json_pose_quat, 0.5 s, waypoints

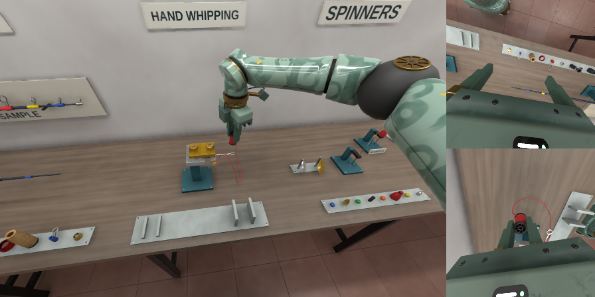R 590 -104 161, 2 0 -100, -92 -38 -2, 25. L 374 431 283, 0 0 -100, 0 100 0, 110. Base. Head -8 45. Camera 177 -11 524, 70 -10 -71, -14 -99 0
{"right": {"position": [0.590, -0.104, 0.161], "rotation": [0.004, -0.832, 0.555, -0.007], "gripper": 0.025}, "left": {"position": [0.374, 0.431, 0.283], "rotation": [0.001, 0.000, -1.000, 0.000], "gripper": 0.110}, "base": [0.000, 0.000, 0.000], "head": [-0.141, 0.786]}

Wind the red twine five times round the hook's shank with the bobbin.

{"right": {"position": [0.530, -0.065, 0.270], "rotation": [0.061, -0.983, 0.156, -0.079], "gripper": 0.000}, "left": {"position": [0.374, 0.430, 0.283], "rotation": [0.000, 0.000, -1.000, 0.000]}}
